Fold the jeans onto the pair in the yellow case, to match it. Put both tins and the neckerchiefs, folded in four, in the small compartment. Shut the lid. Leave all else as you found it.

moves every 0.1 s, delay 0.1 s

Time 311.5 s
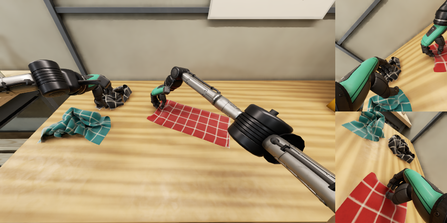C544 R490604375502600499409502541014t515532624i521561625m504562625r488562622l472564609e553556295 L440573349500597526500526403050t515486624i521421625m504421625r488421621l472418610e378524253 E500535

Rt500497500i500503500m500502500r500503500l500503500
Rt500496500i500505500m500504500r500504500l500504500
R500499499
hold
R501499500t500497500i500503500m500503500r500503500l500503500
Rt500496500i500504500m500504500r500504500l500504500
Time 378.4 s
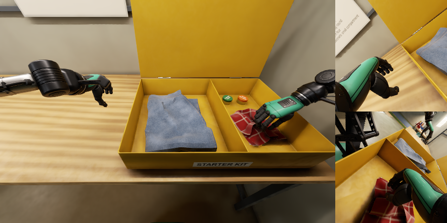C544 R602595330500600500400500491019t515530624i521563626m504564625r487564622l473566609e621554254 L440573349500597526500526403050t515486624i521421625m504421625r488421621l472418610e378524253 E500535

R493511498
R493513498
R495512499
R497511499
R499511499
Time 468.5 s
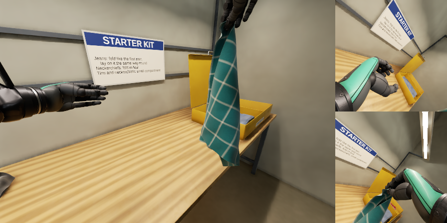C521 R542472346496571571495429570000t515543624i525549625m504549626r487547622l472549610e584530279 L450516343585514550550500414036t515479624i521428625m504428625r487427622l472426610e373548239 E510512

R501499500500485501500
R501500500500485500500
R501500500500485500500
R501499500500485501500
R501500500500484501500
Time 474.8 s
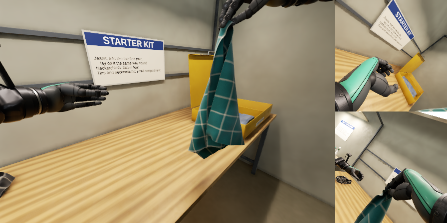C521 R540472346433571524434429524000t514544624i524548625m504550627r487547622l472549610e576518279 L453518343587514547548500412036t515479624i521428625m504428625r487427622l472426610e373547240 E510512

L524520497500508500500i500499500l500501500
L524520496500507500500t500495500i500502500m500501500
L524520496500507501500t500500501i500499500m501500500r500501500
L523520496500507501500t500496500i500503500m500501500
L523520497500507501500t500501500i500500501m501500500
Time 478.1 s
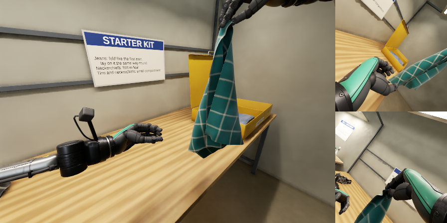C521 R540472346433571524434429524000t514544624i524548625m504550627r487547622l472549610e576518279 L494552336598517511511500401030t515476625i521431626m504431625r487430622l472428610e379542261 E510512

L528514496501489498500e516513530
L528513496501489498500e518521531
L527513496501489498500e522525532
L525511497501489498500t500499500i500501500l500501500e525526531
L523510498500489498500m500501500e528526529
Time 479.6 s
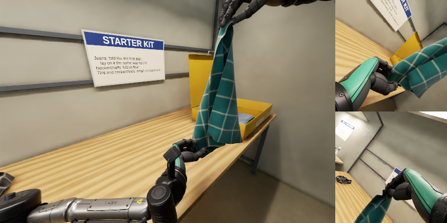C521 R540472346433571524434429524000t514544624i524548625m504550627r487547622l472549610e576518279 L526565337585509553553500415027t515474625i521432626m504432625r487432622l472430610e417576291 E510512

Rt504521491 L512502502500496500500i500501500m500501500e519512501
L511501501501497499500e518512500
L509501501500497499500e516512499
L505500501500498500500
hold
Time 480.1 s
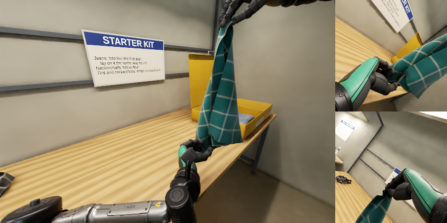C521 R540472346433571524434429524000t514544624i524548625m504550627r487547622l472549610e576518279 L531565338581509557558500418026t515474625i521433625m504433625r487432622l472430610e426582291 E510512

hold
hold
hold
hold
hold
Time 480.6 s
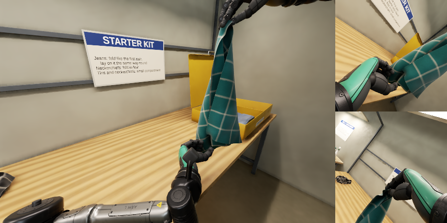C521 R540472346433571524434429524000t514544624i524548625m504550627r487547622l472549610e576518279 L531565338581509557558500418026t515474625i521433625m504433625r487432622l472430610e426582291 E510512

hold
hold
hold
hold
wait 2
L504499500500497500500t500501500i500499500m500499500l500499500
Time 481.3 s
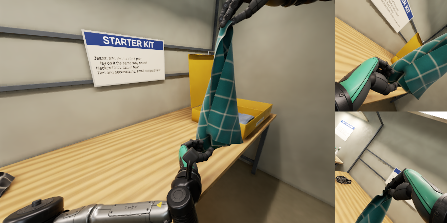C521 R540472346433571524434429524000t514544624i524548625m504550627r487547622l472549610e576518279 L531565338581509557557500418026t515474625i521433625m504433625r487432622l472430610e426582291 E510512

L507499501500494500500t500502500i500497500m500498500r500498500l500498500e519510498
L509500501500493500500e523514496
L509500501500493500500t500502500m500498500r500498500l500498500e523512496
L509500500500493500500t500502500i500498500m500498500r500498500l500498500e524511497
L508499501500493500500t500502500m500498500r500498500l500498500e524509496
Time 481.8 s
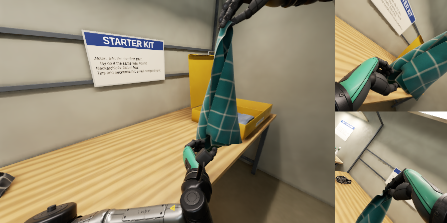C521 R540472346433571524434429524000t514544624i524548625m504550627r487547622l472549610e576518279 L535565339575509566566500425031t515476625i521430626m504430625r487429622l472428610e437588290 E510512

L508500501500493500500t500502500i500498500m500498500r500498500l500498500e524509496
L509499500501493500500e523507495
L509500500e519507495
L509499501e513505495
L508500501
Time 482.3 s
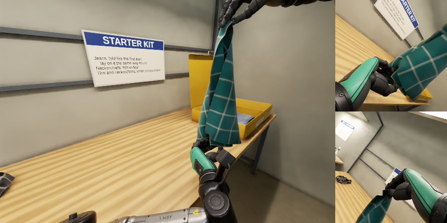C521 R540472346433571524434429524000t514544624i524548625m504550627r487547622l472549610e576518279 L539565340568509573573501432035t515478625i521428626m504428625r487427622l472425610e447592287 E510512

L508499500
L509499500
L509498500
L509498500
L509499499
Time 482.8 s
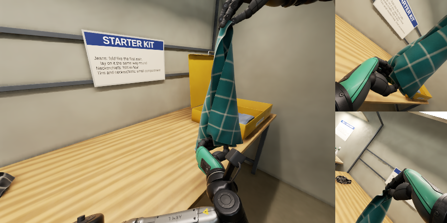C521 R540472346433571524434429524000t514544624i524548625m504550627r487547622l472549610e576518279 L544565340568509573573500432035t515478625i521428626m504428625r487427622l472425610e452591287 E510512

L509499499
L508499499
L505499499
L502499500
hold
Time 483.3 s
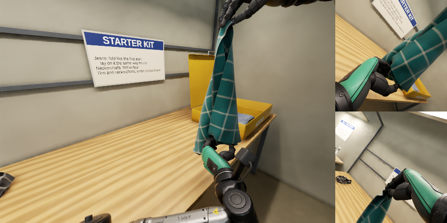C521 R540472346433571524434429524000t514544624i524548625m504550627r487547622l472549610e576518279 L548565340568509573573500432035t515478625i521428626m504428625r487427622l472425610e456591287 E510512

hold
hold
L500500499
hold
L500501499
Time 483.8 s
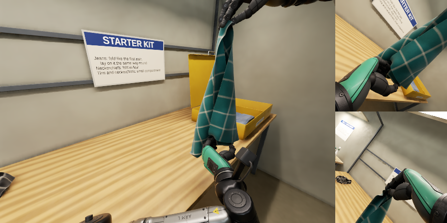C521 R540472346433571524434429524000t514544624i524548625m504550627r487547622l472549610e576518279 L548565340568509573573500432035t515478625i521428626m504428625r487427622l472425610e456591287 E510512

hold
L500500500
hold
hold
hold
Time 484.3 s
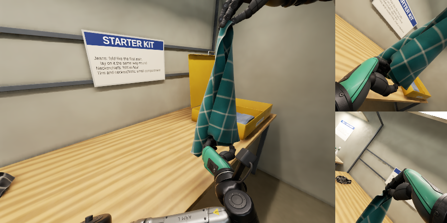C521 R540472346433571524434429524000t514544624i524548625m504550627r487547622l472549610e576518279 L548565340568509573573500432035t515478625i521428626m504428625r487427622l472425610e456591286 E510512

hold
hold
hold
hold
hold
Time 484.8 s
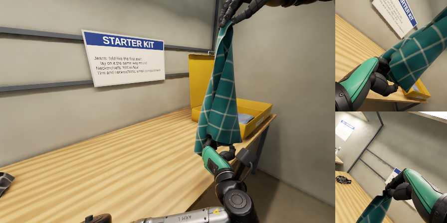C521 R540472346433571524434429524000t514544624i524548625m504550627r487547622l472549610e576518279 L548565340568509573573500432035t515478625i521428626m504428625r487427622l472425610e456591286 E510512

hold
hold
hold
hold
hold
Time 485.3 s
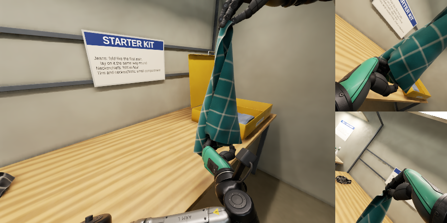C521 R540472346433571524434429524000t514544624i524548625m504550627r487547622l472549610e576518279 L548565340568509573573500432035t515478625i521428626m504428625r487427622l472425610e456591286 E510512

hold
hold
hold
hold
hold
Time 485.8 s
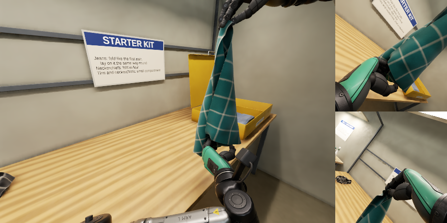C521 R540472346433571524434429524000t514544624i524548625m504550627r487547622l472549610e576518279 L548565340568509573573500432035t515478625i521428626m504428625r487427622l472425610e456591286 E510512

hold
hold
hold
hold
hold
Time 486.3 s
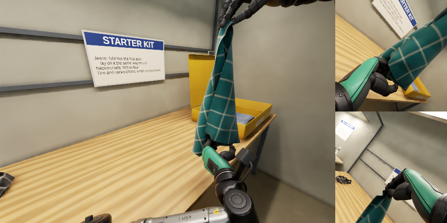C521 R540472346433571524434429524000t514544624i524548625m504550627r487547622l472549610e576518279 L548565340568509573573500432035t515478625i521428626m504428625r487427622l472425610e456591286 E510512

hold
hold
hold
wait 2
L499498499500504500500t500499500i500501500m500501500r500501500l500501500
L499498499500509500500t500498500i500502500m500502500r500502500e484498504
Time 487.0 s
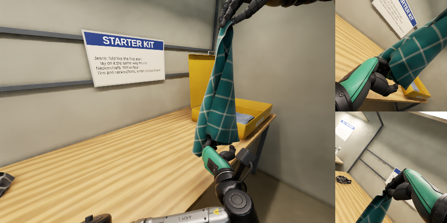C521 R540472346433571524434429524000t514544624i524548625m504550627r487547622l472549610e576518279 L548565340570509571572500430035t515478625i521428626m504428625r487427622l472425610e454591287 E510512

L499498500500511500500t500495499m500501500r500506500l500506500
L499497501500511500500t500497500i500503500m500502500r500502500l500501500
L498497500500511500500t500497500m500501500r500505500l500505500
L498498500500511500500t501493499i500504499m500502500l500504500
L499499501500511500500t500499500i500501500m499500500r500502500l500502500
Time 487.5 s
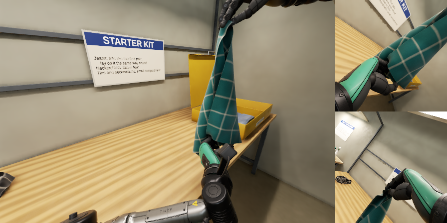C521 R540472346433571524434429524000t514544624i524548625m504550627r487547622l472549610e576518279 L548564339583509556556500417026t515473624i521432625m504431625r487434622l472431610e444590288 E510512

L499499501500511500500t500496499i500503499m500502500r500503500l500503500e481494503
L499499500500507500500t500493498i500505499m500503499r500503500l500503499
hold
Lt500496499l500502500
Lt500498500i500502500m500501500r500501500
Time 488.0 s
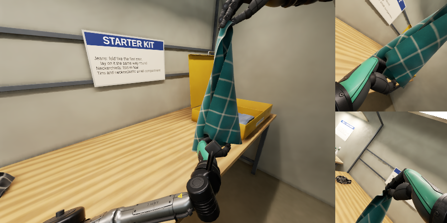C521 R540472346433571524434429524000t514544624i524548625m504550627r487547622l472549610e576518279 L548563339588509547547500412014t516465622i521438624m504434624r487437622l472435609e439589289 E510512

L500500501t501494498i500504499m500502500r500501500l500501500
Lt501492498i500505499m500503500r500502500l500501500
L499499501t501492498i500505499m500503500l500502500
L499499502t500494499m500503500r500502500l500502500
L498499502t500496499i500503500m500503500r500502500l500503500
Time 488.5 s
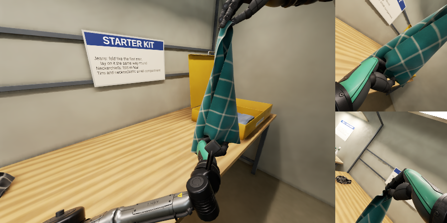C521 R540472346433571524434429524000t514544624i524548625m504550627r487547622l472549610e576518279 L548563340588509547547500412002t517457620i521442623m504437624r487439622l472437609e439589289 E510512

L498499502t500496498i500504499m500503499r500503500
L498499502t500495498m500503499r500503500l500503500
L498500503i499505499
hold
L499499502m500501500r500501500l500501500
